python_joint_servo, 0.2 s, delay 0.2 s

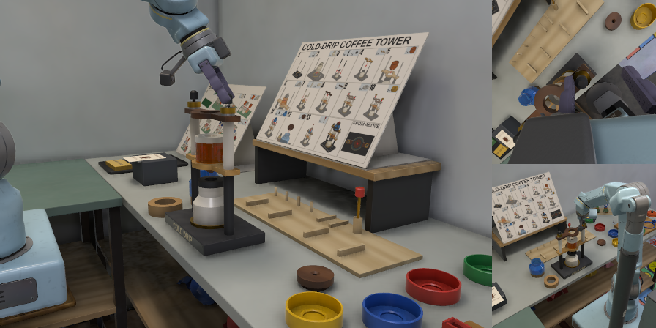R joints 41 4 35 120 -41 38 41, 493 -97 1099, 42 -28 -86, -55 -84 0, 64. Torso joints 500. Camera 115 -840 1146, 48 85 -21, 87 -49 0
arm.servo_j([0.707, 0.077, 0.619, 2.101, -0.715, 0.655, 0.718])
arm.gripper.move(0.064)
torso.move(0.500)

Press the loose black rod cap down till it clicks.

arm.servo_j([0.737, 0.089, 0.628, 1.996, -0.588, 0.842, 0.483])
